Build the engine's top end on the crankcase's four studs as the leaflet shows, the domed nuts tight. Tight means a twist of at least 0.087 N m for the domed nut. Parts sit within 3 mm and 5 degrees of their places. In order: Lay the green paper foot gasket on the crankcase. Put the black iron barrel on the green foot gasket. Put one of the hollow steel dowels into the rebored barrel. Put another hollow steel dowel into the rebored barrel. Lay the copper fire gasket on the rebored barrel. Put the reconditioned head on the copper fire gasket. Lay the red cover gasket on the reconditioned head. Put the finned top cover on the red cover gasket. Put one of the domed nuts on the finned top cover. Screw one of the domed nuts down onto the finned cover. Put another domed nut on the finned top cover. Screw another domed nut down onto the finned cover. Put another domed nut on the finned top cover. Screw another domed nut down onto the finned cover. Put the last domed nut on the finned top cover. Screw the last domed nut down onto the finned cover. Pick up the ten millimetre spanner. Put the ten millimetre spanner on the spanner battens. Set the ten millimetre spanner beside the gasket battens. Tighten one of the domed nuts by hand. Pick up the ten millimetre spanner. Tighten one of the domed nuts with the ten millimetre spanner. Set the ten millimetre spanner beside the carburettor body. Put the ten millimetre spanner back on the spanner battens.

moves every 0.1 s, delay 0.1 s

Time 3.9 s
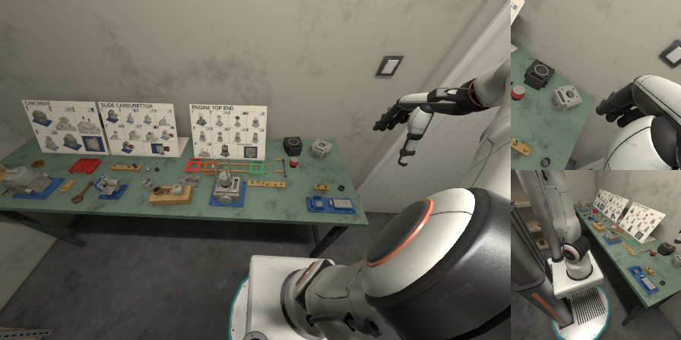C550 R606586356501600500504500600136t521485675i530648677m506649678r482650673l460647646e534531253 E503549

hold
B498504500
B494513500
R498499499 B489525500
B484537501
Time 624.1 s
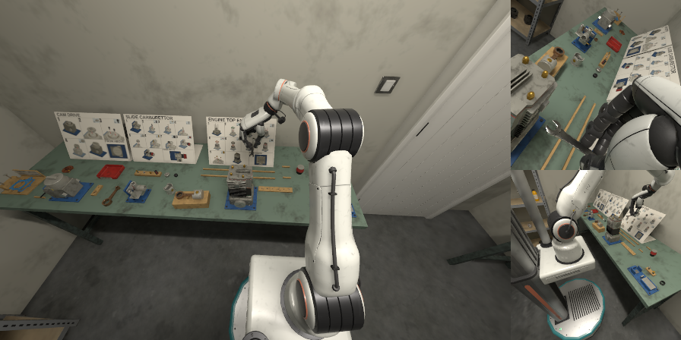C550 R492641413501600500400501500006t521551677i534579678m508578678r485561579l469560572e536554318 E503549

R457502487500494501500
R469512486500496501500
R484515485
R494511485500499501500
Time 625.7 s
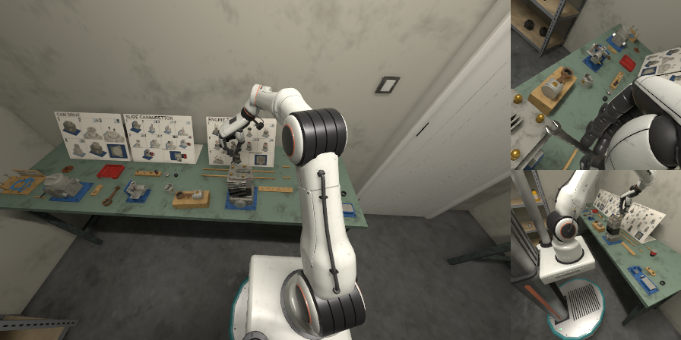C550 R472645404500600500401500489006t521551677i534579678m508578678r485561579l469560572e528553316 E503549

R499502496
R501500497
hold
R501499498
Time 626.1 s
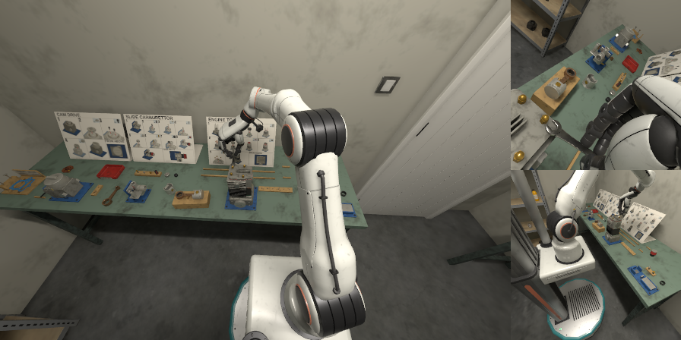C550 R471646402500600500401500488006t521551677i534579678m508578678r485561579l469560572e528552316 E503549

hold
Rt501507498i500496499m500497499
hold
Rt500495502i501500501m501501502r501496515l501496513
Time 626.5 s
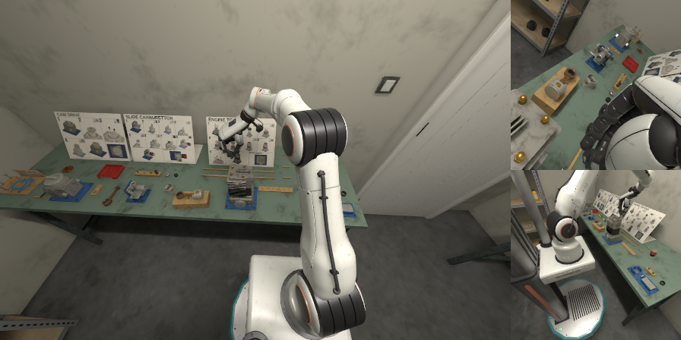C550 R471646402500600500401500488000t522560674i533574677m508573676r485561579l469560572e528552316 E503549

Rt499498502i500499501m501500502
Rt499499502
Rt500502501
Rt500504499i499497499m499497499r500500499l500500499
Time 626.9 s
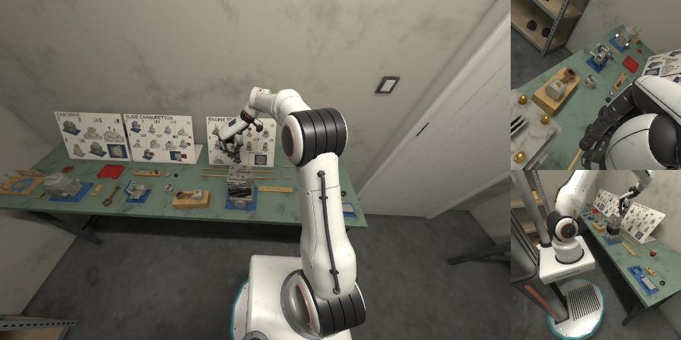C550 R471646402500600500401500488000t521557677i534574678m509574678r486557593l470555584e528552316 E503549

Rt501508497i499495498m499495498r500500496l500500496
Rt501507497i499496498m499496498l501501496
Rt500503499i500498499m500499499r500500496l501501496
Rr500500497
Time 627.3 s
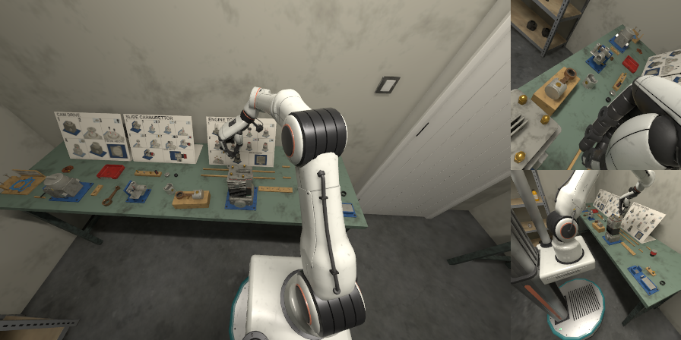C550 R471646402500600500401500488000t521559676i533572678m508572678r486557590l470556582e528552316 E503549

Rt500498501i501505502m500498498r500500497l500500498
Rt500481504i503523505m499488485r500500499
Rt499460505i496548505m498481460r500500502l501500500
Rt498448502i491562499m499488441l500500502
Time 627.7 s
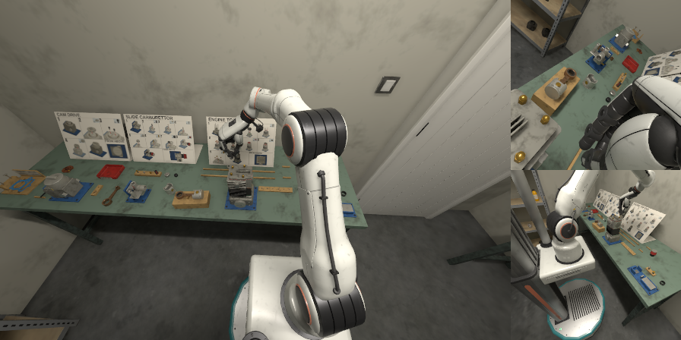C550 R471646402500600500401500488000t522555678i535579680m509569674r486557587l470556579e528552316 E503549

Rt502455498i488549495m501502446r500500503
Rt501466495i491528494r499500503l500499502
Rt501477495i495512496m501505489r499500503l500500502
Rr500500503l500500503
